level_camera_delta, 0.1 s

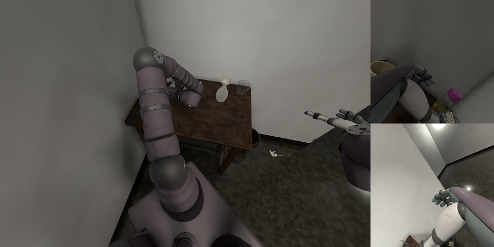R 487 401 314, -10 38 92, 99 10 7, 114, tips 15 -24 137, 21 109 141, 4 109 141, -13 110 136, -28 111 118. L -130 614 731, -29 21 93, 96 5 29, 75, tips 15 3 140, 21 -87 141, 4 -87 141, -12 -88 136, -27 -91 121. Camera 1431, 0 83 56, 100 0 0

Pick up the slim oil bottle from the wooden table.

R500500500500500500500 L490529532500500500491t500495500i500505500m500505500r500505500l500504500
